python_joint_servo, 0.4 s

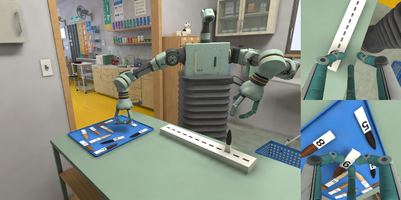R joints -15 65 17 114 105 -113 68, 337 -504 51, 12 3 -99, 96 -27 11, 23, tips 0 -24 133, 16 11 131, -11 9 131. L joints 81 16 -70 69 137 -115 98, 550 18 190, -21 -36 -91, -96 -8 25, 34, tips 0 25 147, 22 -12 147, -21 -12 146. Torso joints 434. Base. Camera 1304 -315 487, -96 -4 -29, -3 100 -3
right.servo_j([-0.260, 1.139, 0.294, 1.982, 1.828, -1.969, 1.179])
right.gripper.move(0.023)
right.move_thumb(0.000, -0.024, 0.133)
right.move_index(0.016, 0.011, 0.131)
right.move_middle(-0.011, 0.009, 0.131)
left.servo_j([1.413, 0.284, -1.219, 1.200, 2.385, -2.015, 1.714])
left.gripper.move(0.034)
left.move_thumb(0.000, 0.025, 0.147)
left.move_index(0.022, -0.012, 0.147)
left.move_middle(-0.021, -0.012, 0.146)
torso.move(0.434)
base.move(0.000, 0.000, 0.000)

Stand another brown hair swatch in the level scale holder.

right.servo_j([-0.013, 1.043, 0.095, 2.198, 1.766, -2.043, 0.696])
right.gripper.move(0.008)
right.move_thumb(0.000, -0.017, 0.130)
right.move_index(0.013, 0.007, 0.129)
right.move_middle(-0.011, 0.003, 0.129)
left.servo_j([1.294, 0.370, -1.120, 1.238, 2.427, -1.882, 1.718])
left.move_thumb(0.000, 0.026, 0.147)
left.move_middle(-0.021, -0.012, 0.147)
